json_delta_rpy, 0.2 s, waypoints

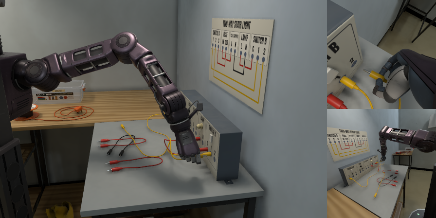R 3 -708 873, 47 -17 -86, -85 -36 -39, 2, tips 15 28 91, 16 47 93, 5 37 53, -9 35 47, -18 35 42. Base. Camera -782 -731 1309, 93 15 -32, 16 -99 0

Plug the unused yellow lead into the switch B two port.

{"arm": {"position": {"x": 2.8, "y": -9.4, "z": -9.1}, "rotation": {"roll": 0.2, "pitch": -0.5, "yaw": -3.0}, "grip": 0.00, "thumb": {"thumb_x": 2.0, "thumb_y": 18.0, "thumb_z": -11.0}, "index": {"index_x": 3.9, "index_y": -17.2, "index_z": -12.7}, "middle": {"middle_x": 0.0, "middle_y": -0.4, "middle_z": 0.3}, "ring": {"ring_x": 0.3, "ring_y": -0.3, "ring_z": 0.2}, "little": {"little_x": 0.3, "little_y": 0.0, "little_z": -0.1}}, "base": {"forward": 0.0, "left": -0.1, "turn_left": 0.0}}
